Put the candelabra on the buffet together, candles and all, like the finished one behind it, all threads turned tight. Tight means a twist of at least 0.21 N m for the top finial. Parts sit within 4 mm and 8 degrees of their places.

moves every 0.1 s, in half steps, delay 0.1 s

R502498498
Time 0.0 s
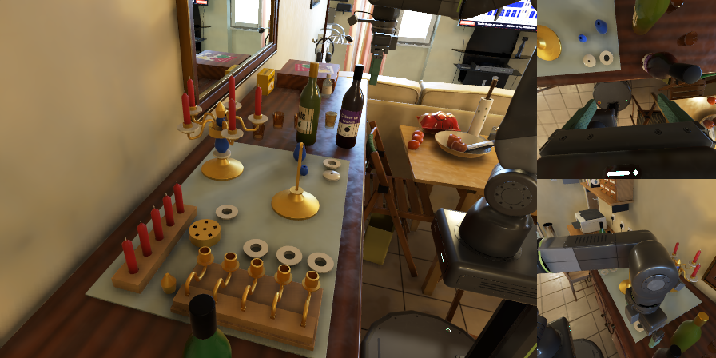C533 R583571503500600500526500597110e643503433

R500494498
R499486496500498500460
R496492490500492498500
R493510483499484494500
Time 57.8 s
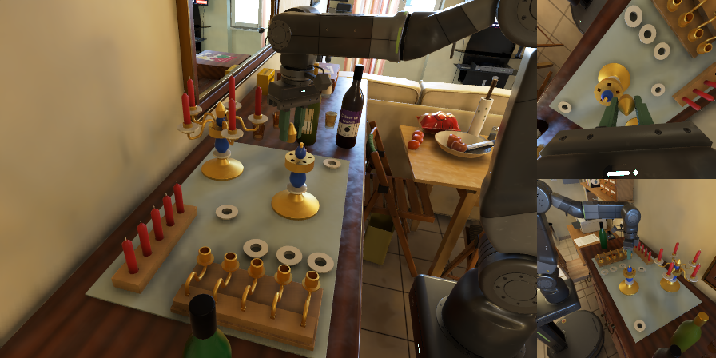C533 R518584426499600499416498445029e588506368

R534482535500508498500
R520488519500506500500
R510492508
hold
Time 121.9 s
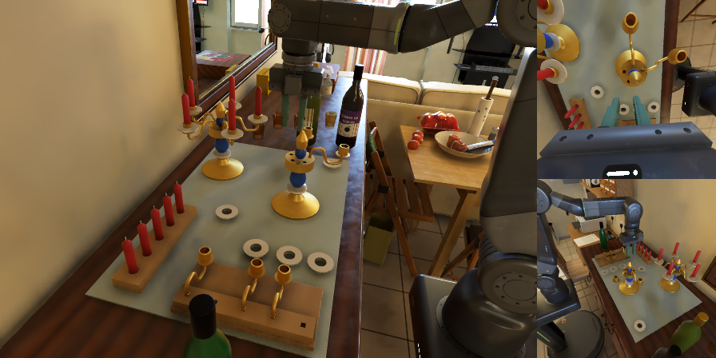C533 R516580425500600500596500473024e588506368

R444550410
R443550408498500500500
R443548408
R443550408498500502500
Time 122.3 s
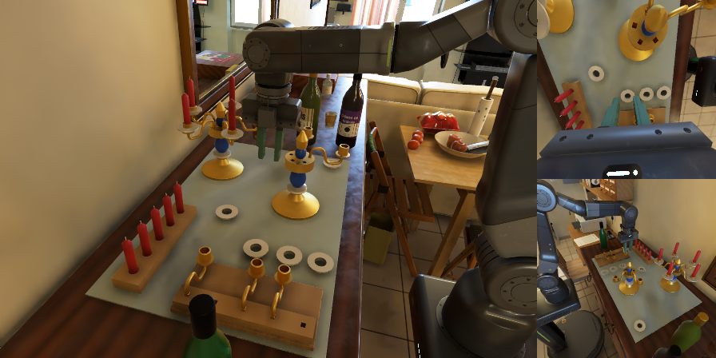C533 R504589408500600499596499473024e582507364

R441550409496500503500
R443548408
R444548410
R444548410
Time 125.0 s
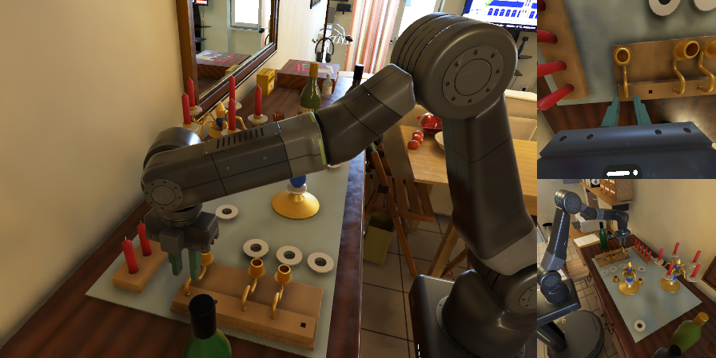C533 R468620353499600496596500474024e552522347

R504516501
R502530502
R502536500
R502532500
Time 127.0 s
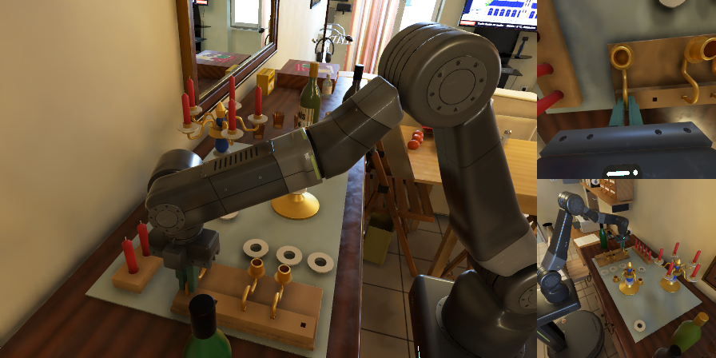C533 R468628353499600496596500474007e549525347

R505448507500496500500
R511456514500488500500
R519472525500476500500
R527480538500464500500
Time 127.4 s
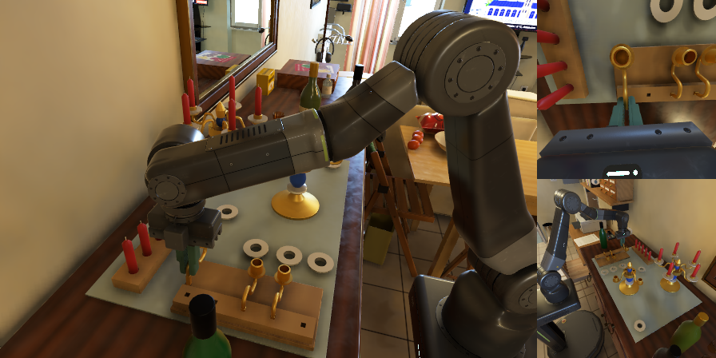C533 R469619355499600495598500478007e553521348

R533478549502454500500
R538474556502448500500
R543474559502444500500
R543474559502444500500
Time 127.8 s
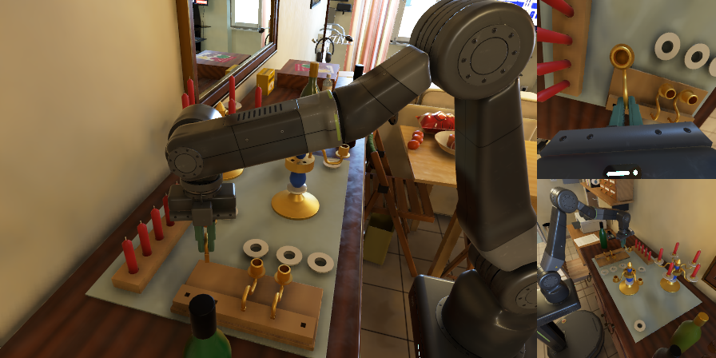C533 R476615365501600496599500511007e558518352

R541474560502444500500
R541474560502442500500
R541474560502442500500
R543474559502442500500
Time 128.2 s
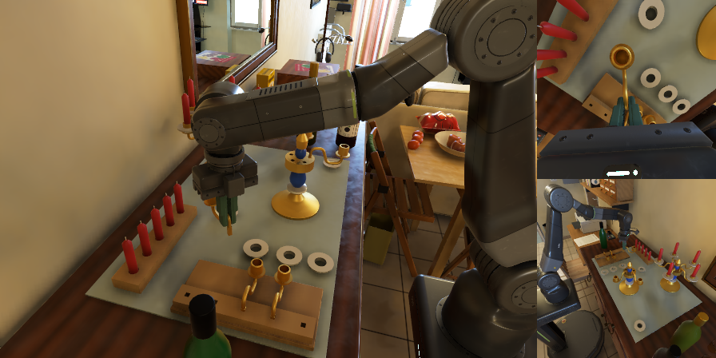C533 R486609379502600497583500556007e565514356

R541472560502442502500
R541474560502442502500
R541474560500444500500
R541474558500444500500
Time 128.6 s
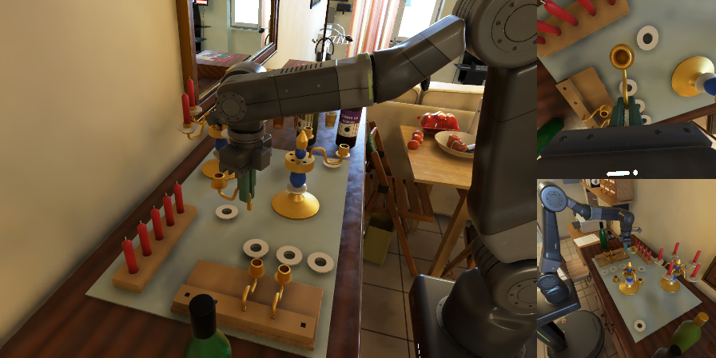C533 R494604392502600499551500586007e572511360

R541474558502442502500
R541474558502442502500
R541472558500442500500
R539474560500442500500
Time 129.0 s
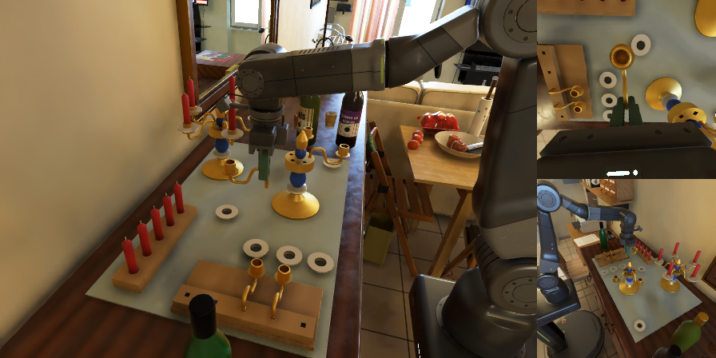C533 R502599403501600500516500599007e579508363

R541474560500442502500
R541474558500444502500
R540474556502444502500
R537476550502448500500
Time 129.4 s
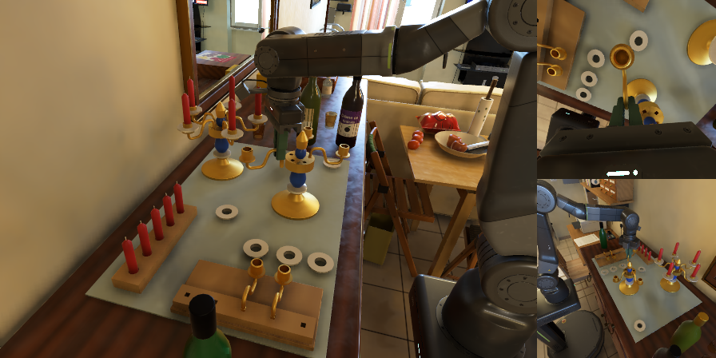C533 R512593418500600500468500595007e583507367

R532478543500456500500
R522484533500466500500
R516490522500478500500
R510494510500488502500
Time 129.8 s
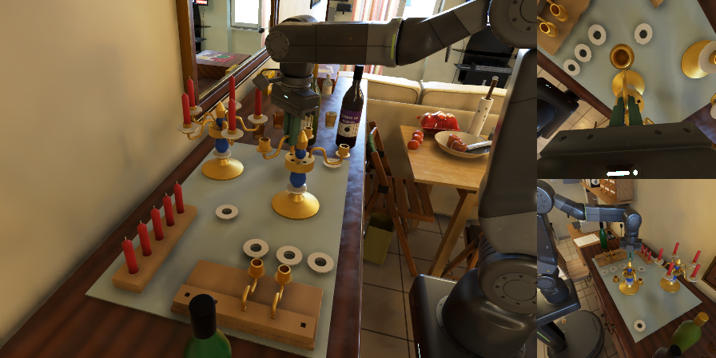C533 R517589427500600500441500581007e586507369

R507494505500492502500
hold
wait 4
R501500496
hold
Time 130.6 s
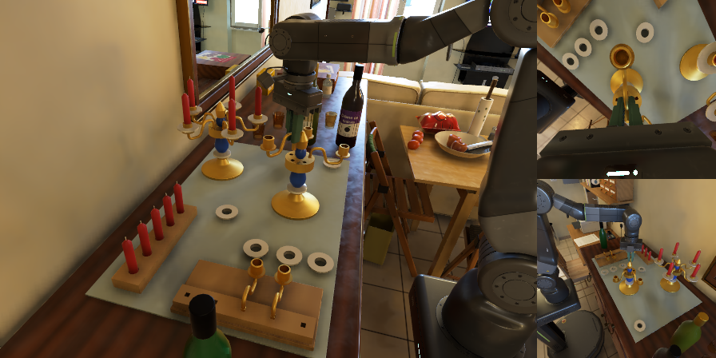C533 R518588428500600500437500578007e587507369

hold
R502498498
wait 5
R502500498
R502504498
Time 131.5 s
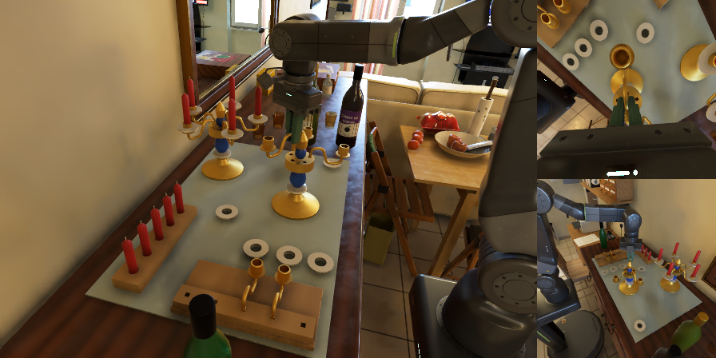C533 R518589428500600500437500578007e587507369

R502508500
R502510500
R502508498498500500500
R502508498
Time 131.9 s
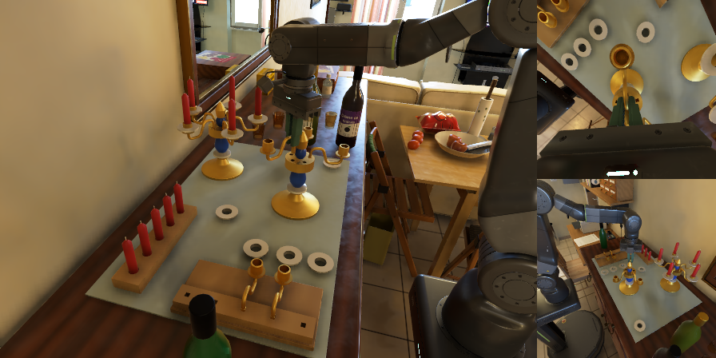C533 R518591428500600500437500578007e586507370

R502508500
R502508500
R502508500
R504508497
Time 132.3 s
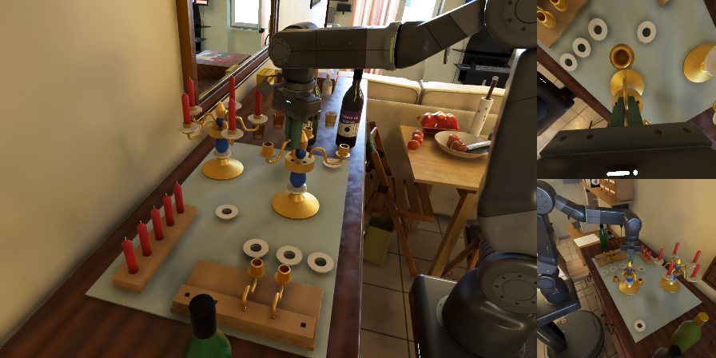C533 R518593428500600499437500578007e586507370

R504508497
R502508498
R502510500
R502510500
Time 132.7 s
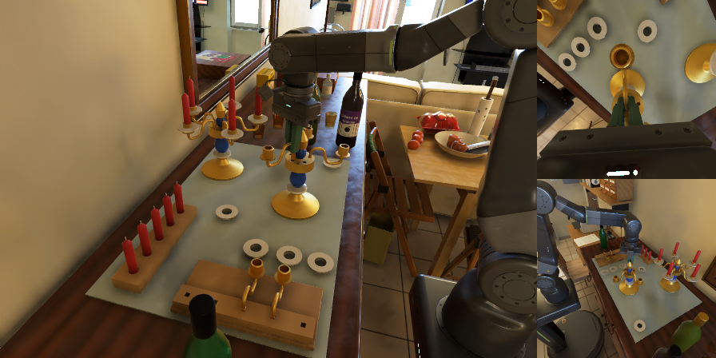C533 R518595428500600499437500578007e585507370

R502508498
R502508498
R502508498
R502508498
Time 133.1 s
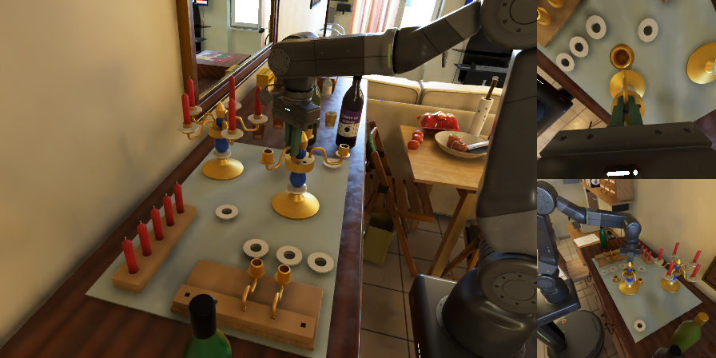C533 R518597428500600499437500578007e585508371

R502508498
R502508500
R502508500
R502506498
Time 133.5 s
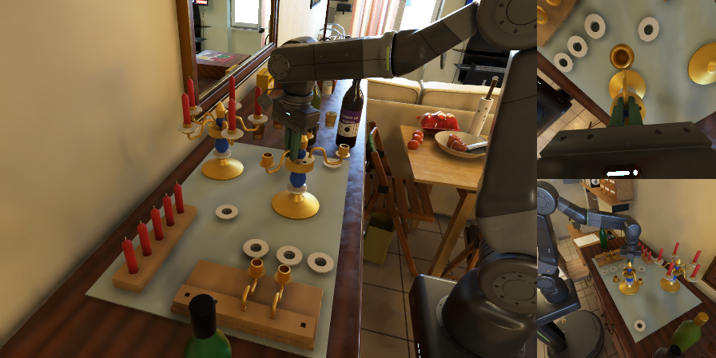C533 R518600428500600499437500578007e584508371

R502504498
hold
hold
R502500500500500500510
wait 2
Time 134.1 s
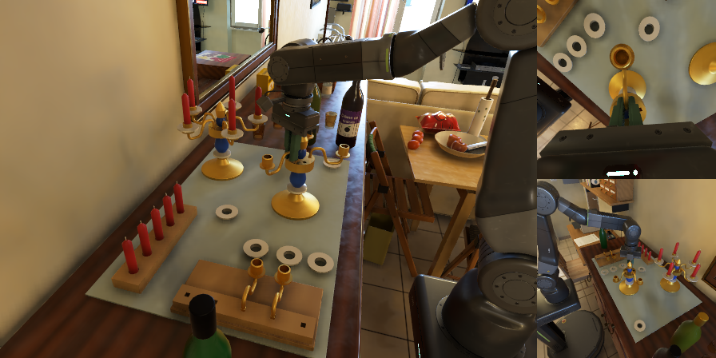C533 R518600428500600499437500578007e584508371

hold
hold
R502498498
R502490498
R502478498
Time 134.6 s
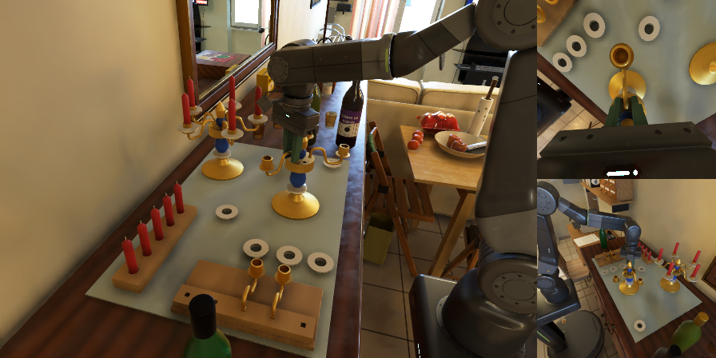C533 R518601428500600499437500578017e583508371

R501462494500500500507
R500444486
R494442468
R486452446
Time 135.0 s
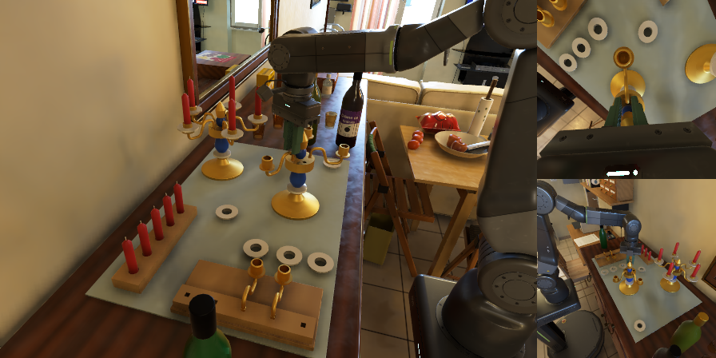C533 R518595427500600499437500578017e586507370

R480472422500498500500
R475494405500492500500
R472518395498484500500
R471540391498476502500
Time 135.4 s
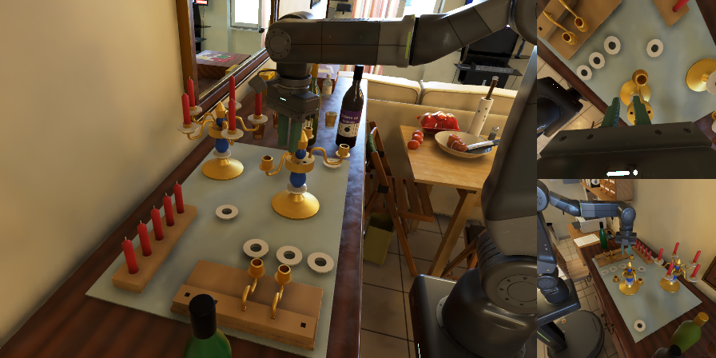C533 R514587412500600500435500576024e589505363

R471552391498472502500
R473556393498472502500
R471558393496472503500
R471558393496470503500
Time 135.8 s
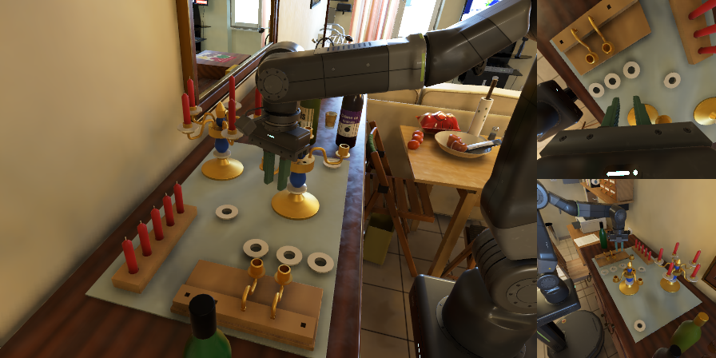C533 R507597388499600499422500562024e588505358

R471558393498470500500
R471556393498472500500
R472552399496474503500
R476548409496476503500
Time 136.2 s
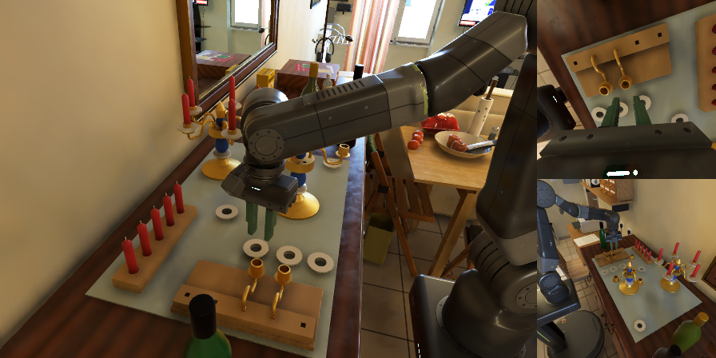C533 R501608368499600498411500546024e581507352

R483540426498480502500
R487528447498484500500
R492516467498490500500
R497508482
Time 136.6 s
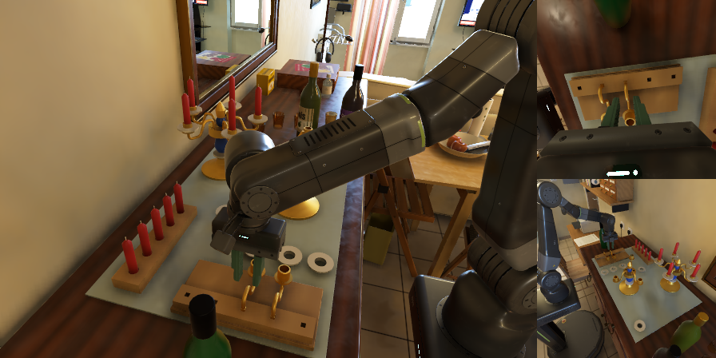C533 R495618349499600496405500530024e574510346

R501502494498498502500
R502500500
R502498502500500500500
hold
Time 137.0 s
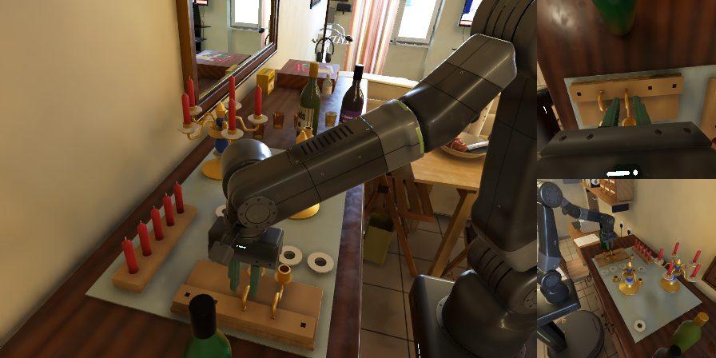C533 R494620346498600495404500527024e573510345

hold
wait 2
R503498504
hold
hold
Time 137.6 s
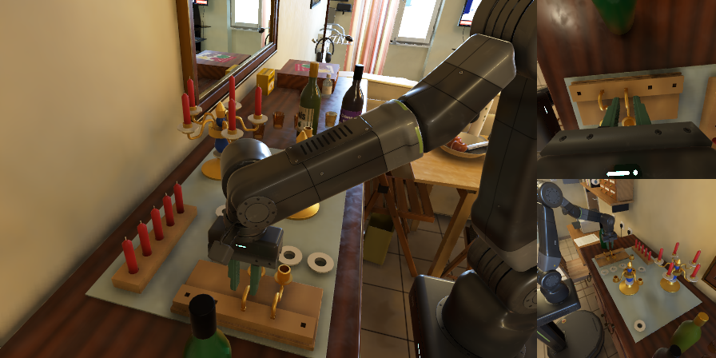C533 R494620346499600495404500527024e573510345

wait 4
R502508500
R504518501500498500500
R504530501
R502536502
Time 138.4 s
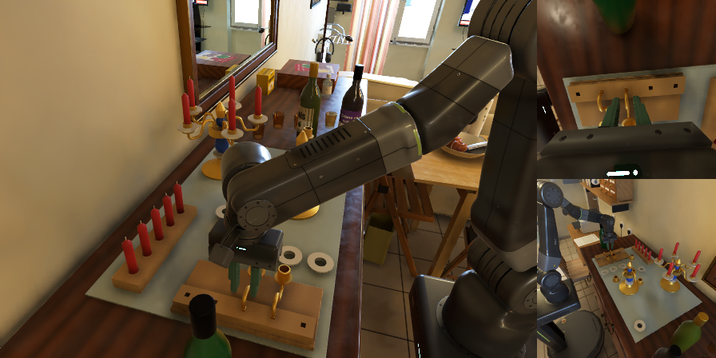C533 R495622346499600496403500526024e572511345

R500532500
R502524500
R504514499
R502506502
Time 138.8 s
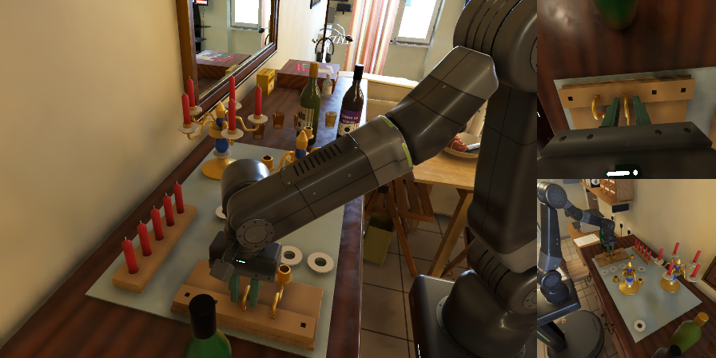C533 R494628346499600496403500526024e568513344

hold
hold
R502498500500500500476
hold
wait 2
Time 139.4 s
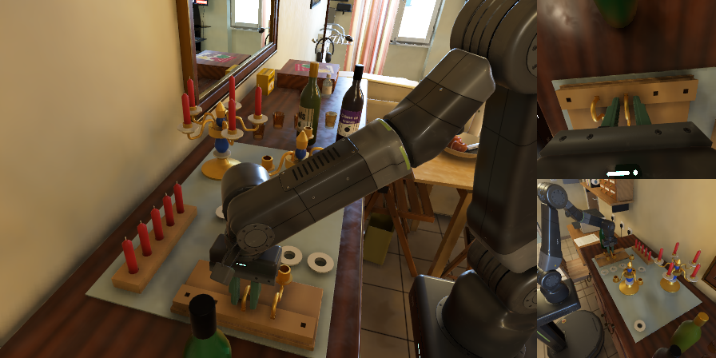C533 R494630346499600496403500526024e567513344

hold
hold
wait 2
R502486502
R502472502
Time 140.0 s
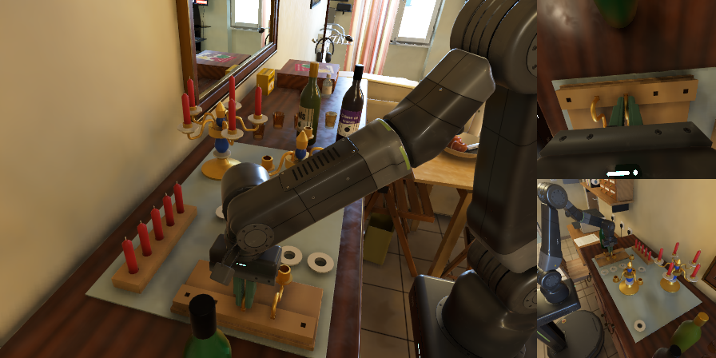C533 R494630346499600496403500526007e567513344

R505456503500502500500
R505448507500506500500
R509456515500514500500
R513472526500522500500
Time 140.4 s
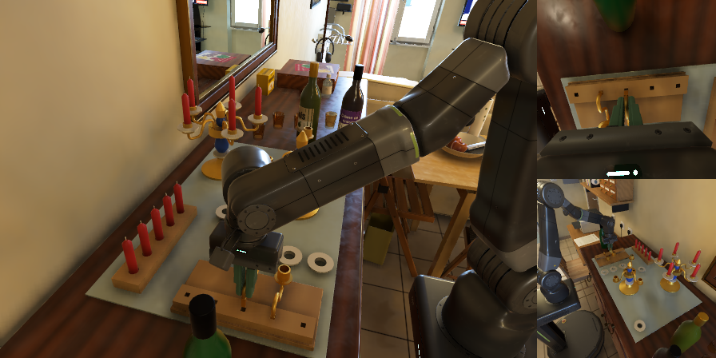C533 R495622347499600495404500528007e572511345

R517478540502534500500
R521478551502546500500
R524476559502552500500
R527474562502556500500
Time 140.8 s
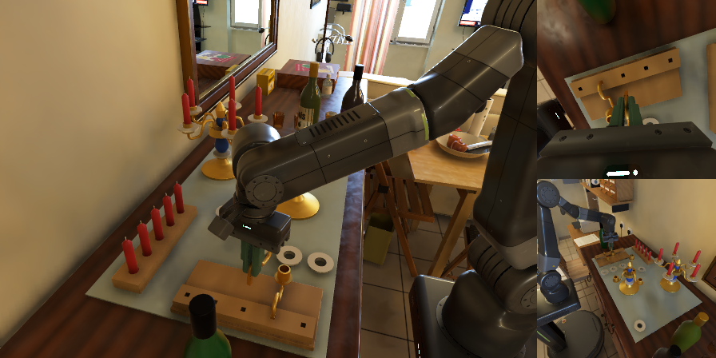C533 R498616355498600496414500551007e577508349

R527474564500556500500
R527474564500556498500
R527474564502556498500
R527474562502558498500
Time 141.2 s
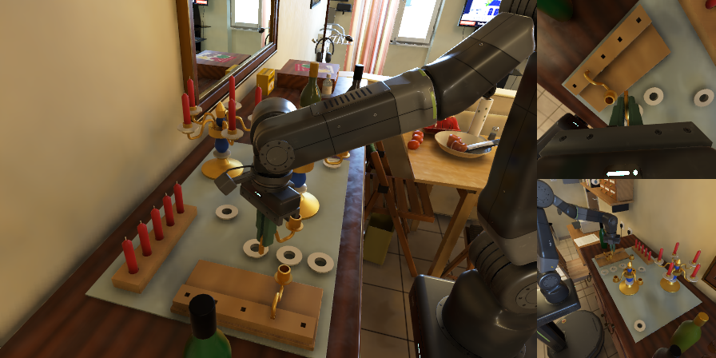C533 R504611368497600497443500582007e584506353

R527474562502558500500
R527474564502556500500
R527474564502556498500
R527474562500556498500
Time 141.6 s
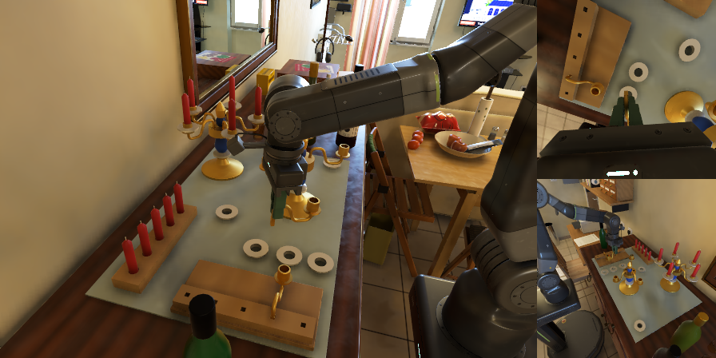C533 R509606382497600499483500599007e589505356

R527474562500556498500
R527474562500556498500
R527474562502556498500
R525474563502558500500
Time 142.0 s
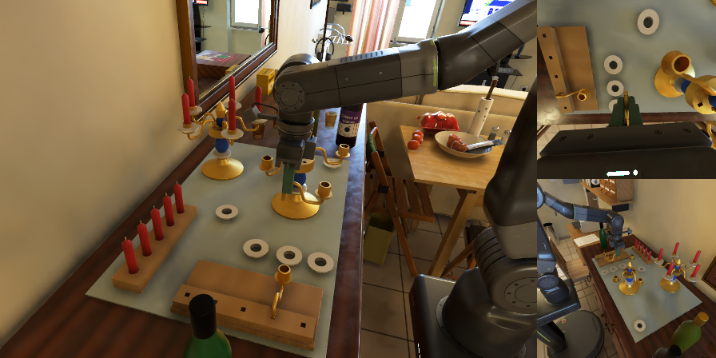C533 R515600396498600500526501597007e592504359

R525474563500558500500
R527474562500556498500
R527476560500556498500
R526476558500556498500
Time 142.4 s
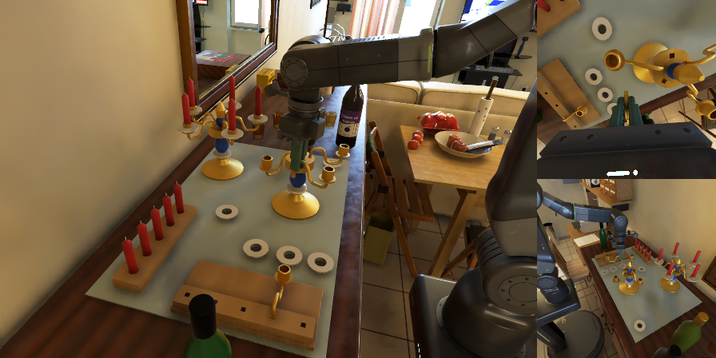C533 R520595408499600500560500580007e594504362

R524476555500550500500
R520480547500542500500
R516484534500532500500
R512490522500522498500
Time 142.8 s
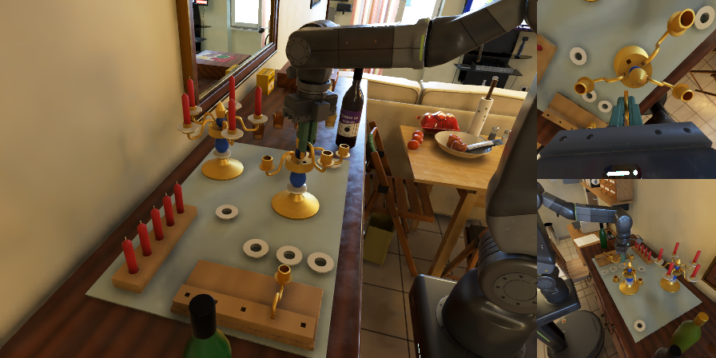C533 R526590422500600500588500547007e594504365

R506494513500512500500
R503496506500506500500
hold
hold
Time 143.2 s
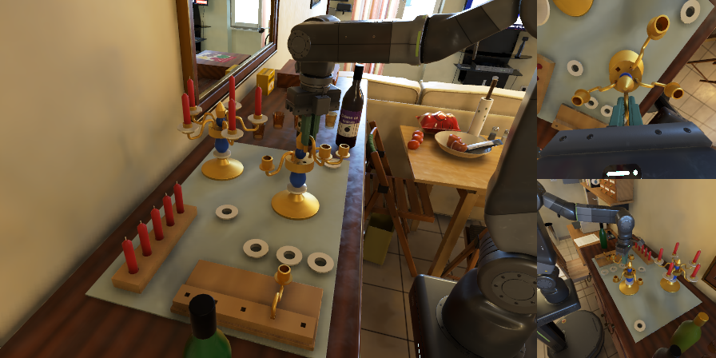C533 R527588426500600500593500536007e594504366

hold
hold
hold
R501500496
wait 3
